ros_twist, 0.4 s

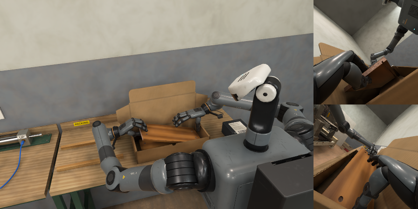R 568 13 953, 0 46 -89, 0 89 46, 96, tips 16 -29 114, 31 122 113, 6 123 115, -20 123 111. L 571 251 991, 2 -88 -47, 3 47 -88, 7, tips 17 -28 123, 24 -51 124, 6 -52 123, -13 -50 119. Base. Camera -367 383 1688, 85 -19 -50, -24 -97 -5

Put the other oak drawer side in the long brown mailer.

right_twist: {linear: {x: 0.000, y: 0.000, z: -0.054}, angular: {x: 0.00, y: 0.00, z: 0.00}}
right_gripper: {position: 0.096}
right_thumb: {thumb_x: 0.000, thumb_y: 0.000, thumb_z: 0.000}
right_index: {index_x: 0.000, index_y: 0.000, index_z: 0.000}
right_middle: {middle_x: 0.000, middle_y: 0.000, middle_z: 0.000}
right_ring: {ring_x: 0.000, ring_y: 0.000, ring_z: 0.000}
left_twist: {linear: {x: -0.002, y: 0.002, z: 0.000}, angular: {x: 0.02, y: 0.00, z: 0.00}}
left_gripper: {position: 0.000}
left_thumb: {thumb_x: 0.000, thumb_y: 0.000, thumb_z: 0.000}
left_index: {index_x: 0.000, index_y: 0.000, index_z: 0.000}
left_middle: {middle_x: 0.000, middle_y: 0.000, middle_z: 0.000}
left_ring: {ring_x: 0.000, ring_y: 0.000, ring_z: 0.000}
cmd_vel: {linear: {x: 0.000, y: 0.000}, angular: {z: 0.000}}
